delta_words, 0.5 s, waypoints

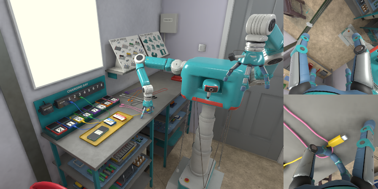R 38 742 1221, 0 100 1, 83 1 -56, 0, tips 0 -6 111, 93 0 111, 0 7 111, -94 0 111. L 410 254 644, -1 100 0, -83 -1 56, 126, tips 0 73 123, 73 0 123, 0 -73 123, -73 0 123. Base. Camera 741, -1 42 91, 100 2 0

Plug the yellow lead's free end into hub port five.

R right 0 tipright 1 close 1t500510495i499500500m500487492r501500501 L right 0 tipaway 0m500500500 B499500500
